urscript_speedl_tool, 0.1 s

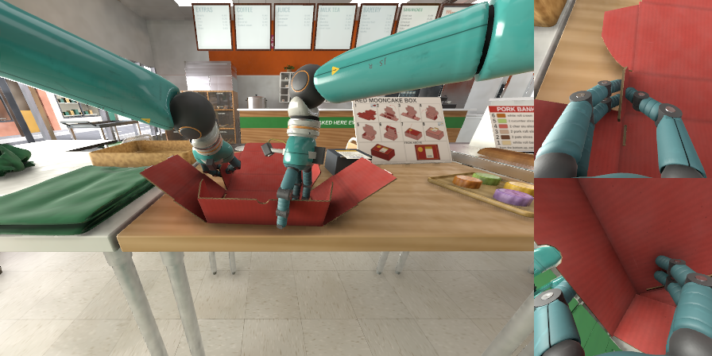R 51 197 312, -11 97 -20, 43 22 87, 91, tips 0 -56 145, 12 52 146, -12 53 146. L -123 171 482, -1 67 74, 100 0 1, 0, tips 0 10 144, 12 -6 146, -12 -5 146. Base. Head 0 22. Camera 228, 0 37 93, 100 0 0

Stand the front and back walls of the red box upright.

speedl(in_tool([0.033, -0.005, 0.001, -0.01, 0.10, 0.43]), a=5) # right
rq_move(65) # right
set_thumb([0.000, 0.000, 0.000]) # right
set_index([0.000, 0.000, 0.000]) # right
set_middle([0.000, 0.000, 0.000]) # right
speedl(in_tool([-0.044, 0.003, -0.081, -0.20, 0.09, 0.17]), a=5) # left
rq_move(255) # left
set_thumb([0.000, 0.000, 0.000]) # left
set_index([0.000, 0.000, 0.000]) # left
set_middle([0.000, 0.000, 0.000]) # left
set_base([0.000, 0.000, 0.00])
set_head([0.00, 0.00])
